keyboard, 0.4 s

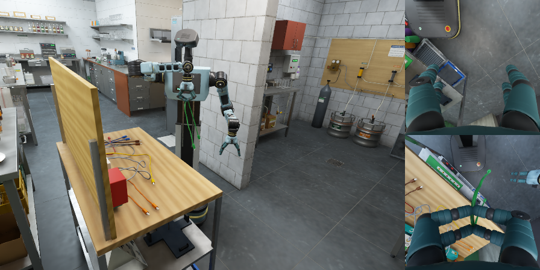R -83 360 1374, 0 100 0, 99 0 -13, 0, tips 19 -6 109, 19 7 109, -19 7 109, -19 -6 108. L 232 706 1377, 0 100 0, 100 0 -6, 112, tips 19 66 131, 19 -66 131, -19 -66 131, -19 66 131. Base. Camera 1540, 2 39 92, 100 -5 0

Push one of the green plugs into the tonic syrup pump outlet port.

-
